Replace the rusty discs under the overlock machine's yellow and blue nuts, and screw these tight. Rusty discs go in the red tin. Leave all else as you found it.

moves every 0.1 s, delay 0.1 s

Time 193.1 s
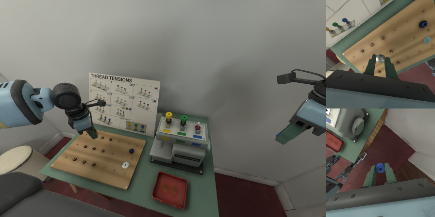C542 R585564294500600500581500558025e635534240 L425602324500600501553500415025e366537273 E513541

L545474498500488500500e524481528
L545475498500489500500e526479527
L545474498500488500500e528480526
L545474497500488500500e529480524
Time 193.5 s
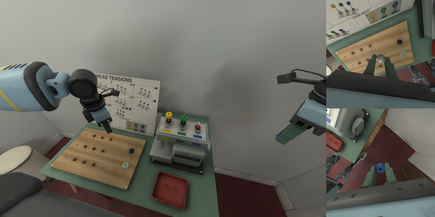C542 R585564294500600500581500558025e634534240 L445590323500600500567500426025e376529285 E513541

L545474497500488499500e533481523
L546474498500488499500e535479521
L546475498500489500500e537479519
L547476498500489500500e539480517
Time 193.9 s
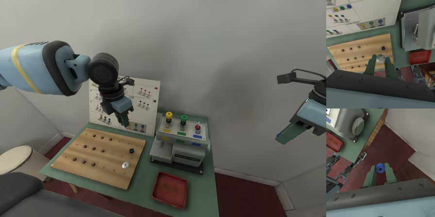C542 R585564294500600500581500558025e635534240 L465578322500600500580500440025e390520295 E513541

L547480497500488500500e541482515
L548482497500488499500e544483513
L549485498500489499500e546485511
L551488498501489500500
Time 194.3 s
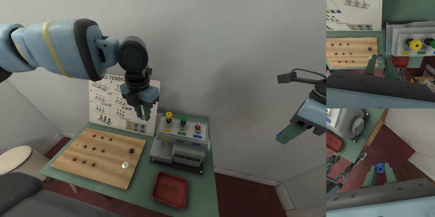C542 R585564294500600500581500558025e635534240 L486569321500600500589500455025e409511302 E513541

L551492497501489500500
L552495497500488499500
L551497497500489499500e550494501
L552499497501493500500
